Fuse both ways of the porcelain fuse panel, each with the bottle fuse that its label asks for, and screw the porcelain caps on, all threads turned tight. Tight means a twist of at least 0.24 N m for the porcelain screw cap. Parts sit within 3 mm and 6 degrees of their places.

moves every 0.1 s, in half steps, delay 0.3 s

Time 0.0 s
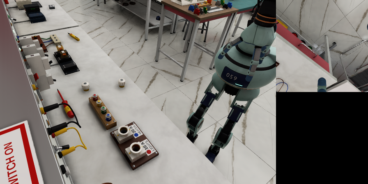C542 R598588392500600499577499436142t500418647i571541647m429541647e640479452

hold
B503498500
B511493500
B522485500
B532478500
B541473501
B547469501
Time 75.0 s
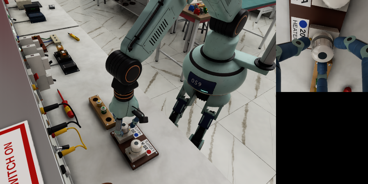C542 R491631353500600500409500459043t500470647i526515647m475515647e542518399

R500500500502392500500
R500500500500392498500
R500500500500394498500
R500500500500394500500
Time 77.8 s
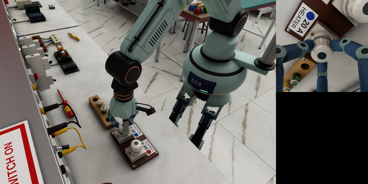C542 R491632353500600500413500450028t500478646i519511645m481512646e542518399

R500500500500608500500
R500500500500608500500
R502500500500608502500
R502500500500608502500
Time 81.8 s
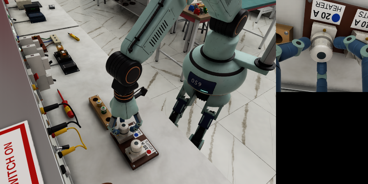C542 R491632353500600500544500410043t500471646i525514646m474515646e542518399

R500500500500438500500t500504500i496498500
R500500500500466500500t500504500i496498500m504498500
R500500500500488500500t500501500i499499500m501500500
Rt500512495i484490492m516492492
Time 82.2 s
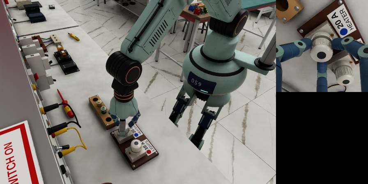C542 R491632353500600500589500455033t500474646i521512647m479511647e542518399

Rt500523489i471482481m530484481
R500500500500502500500t500523488i471482480m531484480
R500500500500512500500t500521490i474484483m528486483
R500500500500528500500
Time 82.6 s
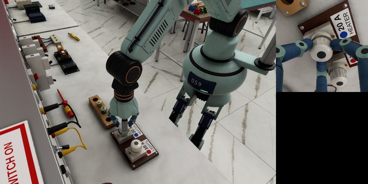C542 R491632353500600500592500460029t500476646i519511646m480510646e542518399

R500500500500556500500
R500500500500584500500i473485483
R500500502500598500500t500522489i471484481m528484481
R500500502500600500500t500525487i468483478m531482478
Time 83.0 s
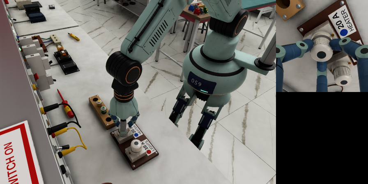C542 R491632353500600500580500440028t500477646i519511646m482511646e542518399

R502500502500598500500t500527485i465481474m534481474
R502500502500598500500t500528483i464480472m535480472
R502500500500598500500
R502500500500598500500t500528484
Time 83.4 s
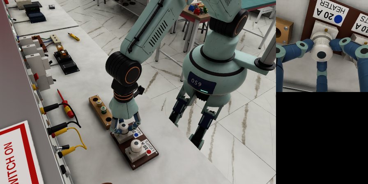C542 R491632353500600500519500402028t500477646i519511646m481511646e542518399

R502500500500598500500
R502500500500600500500
R502500500500598500500
R502500500500598500500
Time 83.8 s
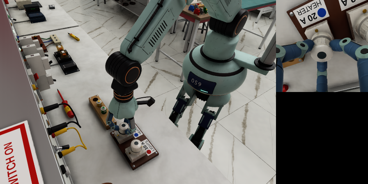C542 R490633353500600500448500415028t500478645i519512646m482511646e542518399

R502500500500598500500
R502500500500600500500
R502500500500600500500
R502500498500598500500
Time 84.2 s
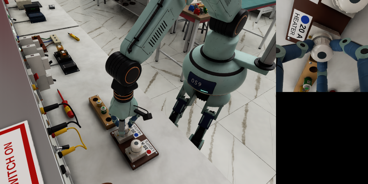C542 R490633353500600500404500472028t500478645i519512646m482511646e542518399

R502500498500598500500
R502500498500598500500
R502500498500584500500
R502500498500570500500
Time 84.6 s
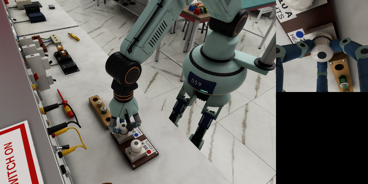C542 R491633353500600500411500545028t500478645i519512646m482511646e542518399

R502500498500552500500
R502500498500536500500
R502498498500530502500
R502498498500530502500
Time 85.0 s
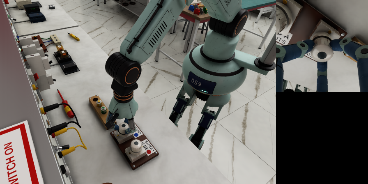C542 R491633353500600500446500584028t500478645i519512646m482511646e542519398

R502500498498530500500
R502500498498528500500
R500498498500528500500
R500498498500530500500
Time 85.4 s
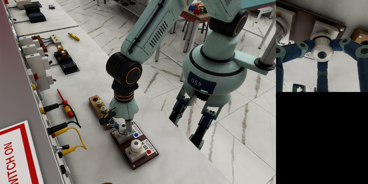C542 R491633353500600500467500595028t500478645i519511646m482512646e542518398

R500500498500530500500
R500500498500530500500t500527485i462482472m532477474
R500498498500530500500
R498498498498530500500i460484472m530475474
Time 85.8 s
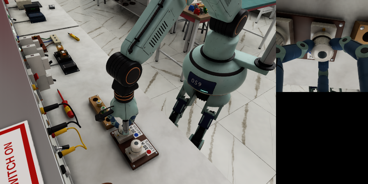C542 R491633353500600500489500599028t500478645i521509646m484513645e542518398

R498500498498524500500
R498498498500516500500i458487471m528473474
R500500500500498500500
Rt501527485i457488471m526472475
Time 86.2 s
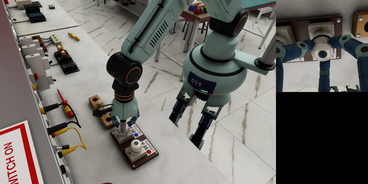C542 R491633353500600500508500600028t500478645i523507646m487514645e542518399

hold
Rt501527485i457488471m526472475
hold
Rt501524487i461490476m523475479
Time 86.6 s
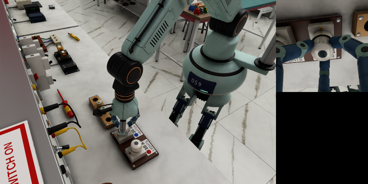C542 R491633353500600500506500600028t500478645i523508646m486513645e542518399

Rt500510496i483494493m511490494
Rt500499500i501500500m500501500
Rt500497500i502501500m498501500
Rt500496500i503502500m496502500
Rt500488500i508508500m485505500
Rt500488501i508510500m483505500
Rt500493501i505507500m487502501
Ri501503500m495500501
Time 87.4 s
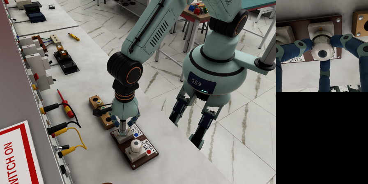C542 R491633353500600500507500600035t500474646i526509646m483516646e542518399

hold
Rm500499500
Rm500499500
R500498500
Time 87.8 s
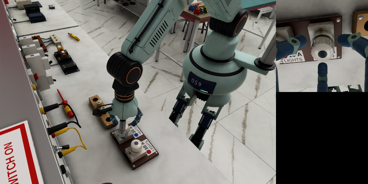C542 R491633353500600500507500600055t500465647i532517647m469518647e542518399

R500490500
R500478500
R502454502
R504432504
R516422516
R532420530
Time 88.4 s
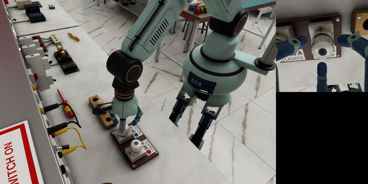C542 R491629353500600500507500600055t500465647i531517647m469518647e544515400

R546426544
R554438552
R554456550
R548470544
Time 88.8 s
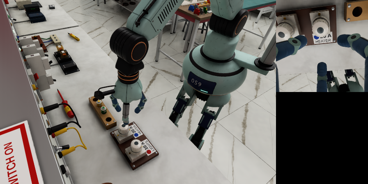C542 R496613358500600499507501600055t500465647i531517647m469518647e553502408

R534482532
R522490522
R512496512
hold
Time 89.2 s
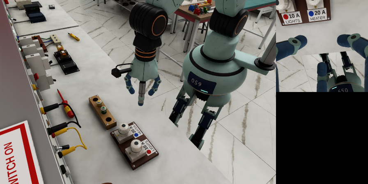C542 R507604368499600499507501600055t500465647i531517647m469518647e562493416

hold
hold
hold
hold
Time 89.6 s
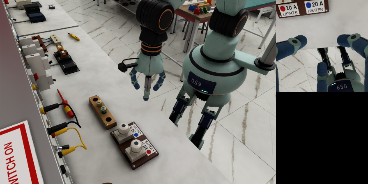C542 R510603370500600499507501600055t500465647i531517647m469518647e563492417

hold
hold
hold
hold
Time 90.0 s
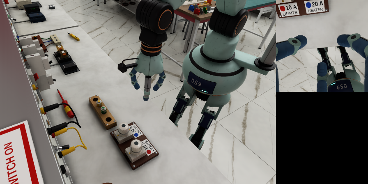C542 R510603370500600500507500600055t500465647i531517647m469518647e563492417

hold
hold
hold
hold
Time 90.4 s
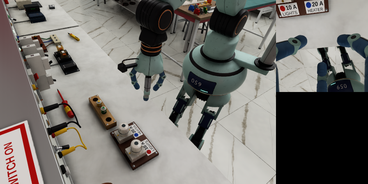C542 R510603370500600500507500600055t500465647i531517647m469518647e563492417

done
